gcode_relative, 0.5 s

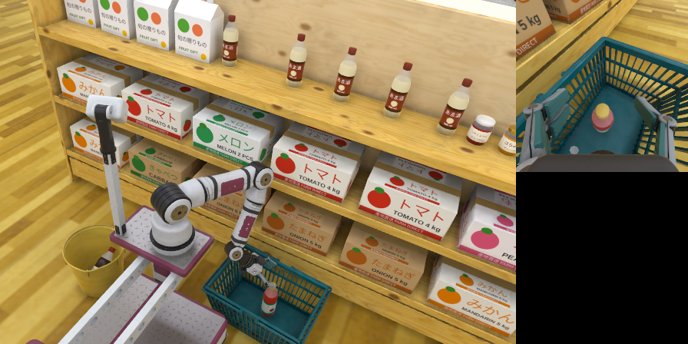R 643 -343 297, 35 -68 -65, -89 -46 -1, 102. Camera -493 -658 1821, 73 29 -62, 44 -89 10

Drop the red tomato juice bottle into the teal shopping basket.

G91 G1 X-0.4 Y0.7 Z73.9
